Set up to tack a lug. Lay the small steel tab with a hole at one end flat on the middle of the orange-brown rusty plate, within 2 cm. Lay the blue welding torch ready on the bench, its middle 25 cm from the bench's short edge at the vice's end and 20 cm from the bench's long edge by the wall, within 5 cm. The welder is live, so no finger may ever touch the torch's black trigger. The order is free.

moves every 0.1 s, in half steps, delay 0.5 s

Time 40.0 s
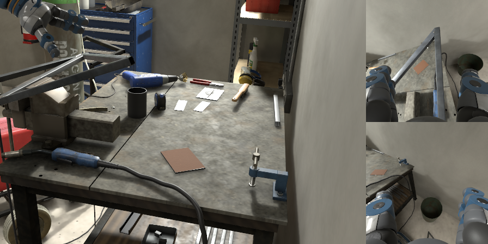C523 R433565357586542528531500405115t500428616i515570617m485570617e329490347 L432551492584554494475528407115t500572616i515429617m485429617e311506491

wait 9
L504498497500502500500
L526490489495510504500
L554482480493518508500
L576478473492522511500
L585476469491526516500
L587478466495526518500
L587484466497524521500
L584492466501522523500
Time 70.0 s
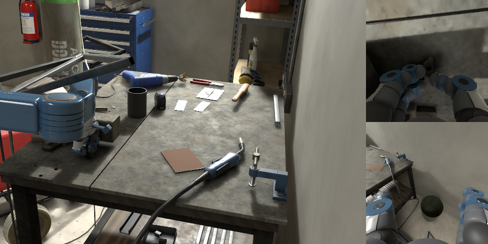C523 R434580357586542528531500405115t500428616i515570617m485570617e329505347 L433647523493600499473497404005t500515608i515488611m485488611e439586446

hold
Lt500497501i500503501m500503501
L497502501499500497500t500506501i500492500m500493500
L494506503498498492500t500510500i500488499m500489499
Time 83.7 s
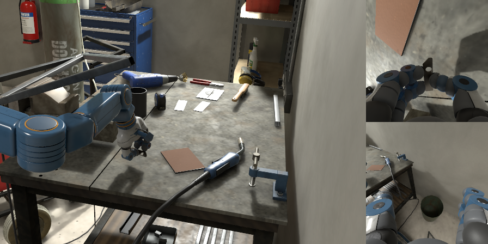C523 R434580357586542528531500405115t500428616i515570617m485570617e329505347 L478642519527591533447542426006t500515607i515486608m485486609e434593428

L551506507491514513500
L532512508493508508500
L517516507495504504500
L509516505496502503500
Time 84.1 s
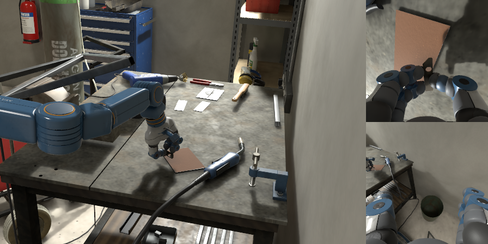C523 R434580357586542528531500405115t500428616i515570617m485570617e329505347 L499643521525594521429533438006t500515607i515486608m485486609e439591444

L504510505
L501506503497500501500
L502504501
hold
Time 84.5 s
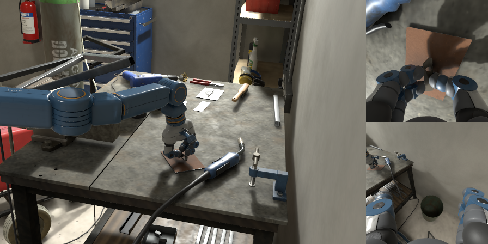C523 R434580357586542528531500405115t500428616i515570617m485570617e329505347 L509645522518597514421523443006t500515607i515486608m485486609e440589464

hold
hold
Lt500498499i500501500m500501500
L498498499t500501500i500501500m500501500
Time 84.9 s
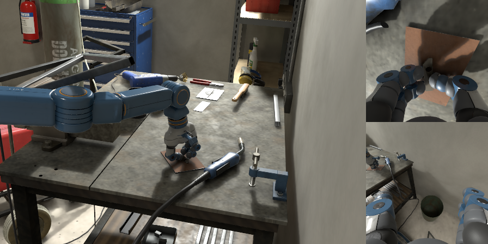C523 R434580357586542528531500405115t500428616i515570617m485570617e329505347 L510648523517598511420520443006t500515607i515486608m485486609e440590470

Li500499500m500499500
L500496500t500502500i500498500m500498500
L499494502t500505500i500495500m500494500
L497492501t500508501i500491500m500491500
L496490498t500508501m500492500
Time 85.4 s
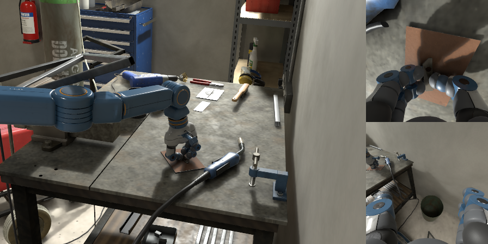C523 R434580357586542528531500405115t500428616i515570617m485570617e329505347 L511648523517598511420520443006t500515607i515486609m485486609e440590470

L495484493i500494501
L488470473e506494455
L482458449
L480454428
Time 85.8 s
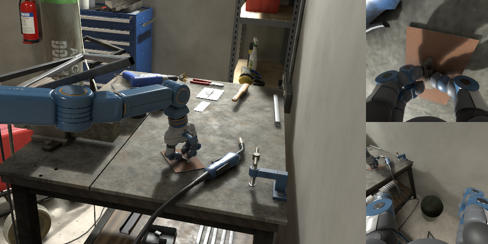C523 R434580357586542528531500405115t500428616i515570617m485570617e329505347 L510647523517598511420520443012t500518607i515484609m485484609e440590470

L479454418
L479462422e490484415
L482470433e487492432
L490484460
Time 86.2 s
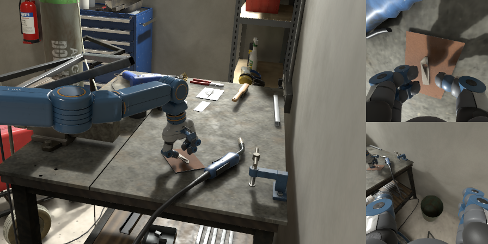C523 R434580357586542528531500405115t500428616i515570617m485570617e329505347 L508642519517598511420520443025t500524608i515477609m485477609e440588465

hold
hold
hold
L500498500
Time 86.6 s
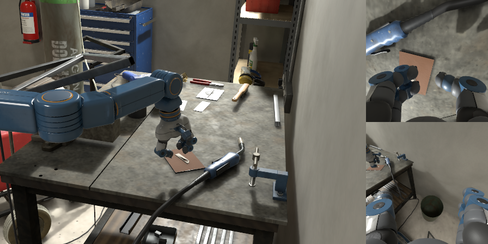C523 R434580357586542528531500405115t500428616i515570617m485570617e329505347 L504633502517598511420521443025t500525608i515477609m485477609e439584445

hold
hold
hold
hold
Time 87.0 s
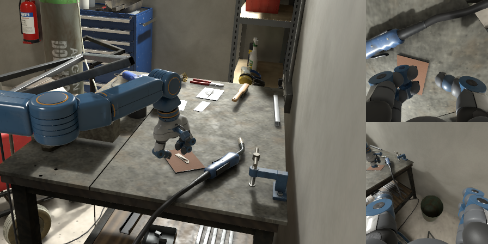C523 R434580357586542528531500405115t500428616i515570617m485570617e329505347 L503632499517598511420520443025t500525608i515477609m485477609e438583440

hold
hold
hold
hold
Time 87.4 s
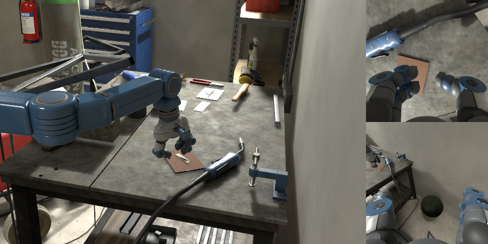C523 R434580357586542528531500405115t500428616i515570617m485570617e329505347 L503632499517598511420520443025t500525608i515477609m485477609e438583440

hold
hold
hold
hold
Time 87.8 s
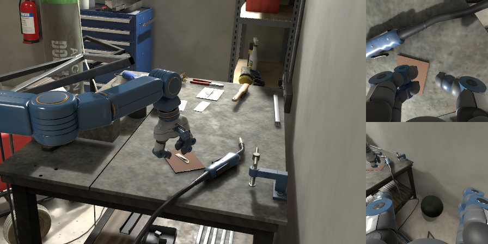C523 R434580357586542528531500405115t500428616i515570617m485570617e329505347 L503632499517598511420520443025t500525608i515477609m485477609e438583440

done
